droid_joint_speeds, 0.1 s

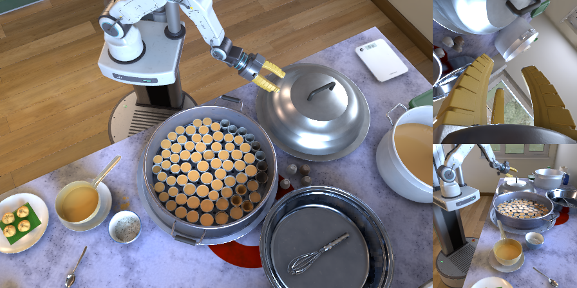R joints -77 41 112 -37 29, 200 607 289, 21 88 -43, -80 40 44, 55. Torso joints 534. Camera 947 463 1318, -42 -4 -90, -13 99 2

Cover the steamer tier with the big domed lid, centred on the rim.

[-0.24, 0.34, -0.78, 0.35, 0.40, 0.47, 0.000]
